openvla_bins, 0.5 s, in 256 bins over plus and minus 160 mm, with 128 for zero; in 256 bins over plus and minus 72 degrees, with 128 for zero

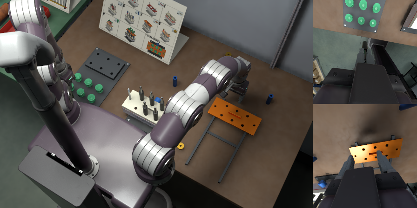R 322 -36 1662, 3 46 88, 86 44 -26, 70. L -359 -68 1569, 4 47 88, 86 44 -27, 9. Base. Camera 1573, -3 -46 -89

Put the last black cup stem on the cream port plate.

130 128 129 128 128 128 189 130 128 128 128 128 128 0 169 35 128
